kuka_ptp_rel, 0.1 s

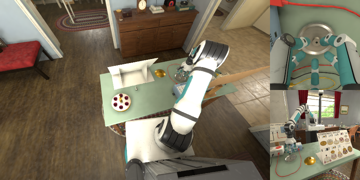R joints 33 52 78 0 46 4, 610 -362 83, 6 -4 -100, 79 -61 7, 44, tips 0 -30 147, 28 -9 146, 17 24 147, -18 24 147, -28 -10 147. Torso joints 685. Base. Camera 11 176 837, 52 -6 -85, -12 -99 0

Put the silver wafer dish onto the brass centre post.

PTP_REL {A1 0.15, A2 1.19, A3 -1.65, A4 0.21, A5 0.96, A6 -0.07}
GRIP(43.8)
